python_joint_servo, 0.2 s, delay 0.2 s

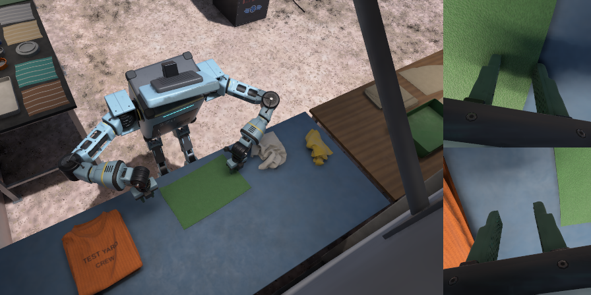R joints 110 65 -80 118 93 -97 50, 427 -313 1004, 0 0 -100, -6 100 0, 37. L joints 109 46 -113 113 77 -63 74, 426 200 817, 1 -7 -100, -7 100 -7, 37. Torso joints 442. Base. Camera 1070 -384 2323, -45 33 -83, 52 85 6
right.servo_j([1.915, 1.130, -1.401, 2.060, 1.615, -1.690, 0.874])
right.gripper.move(0.037)
left.servo_j([1.900, 0.795, -1.980, 1.976, 1.346, -1.106, 1.300])
left.gripper.move(0.037)
torso.move(0.442)
base.move(0.000, 0.000, 0.000)

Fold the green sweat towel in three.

right.servo_j([1.915, 1.130, -1.401, 2.059, 1.615, -1.690, 0.873])
left.servo_j([1.894, 0.796, -1.976, 1.974, 1.346, -1.095, 1.298])
left.gripper.move(0.031)
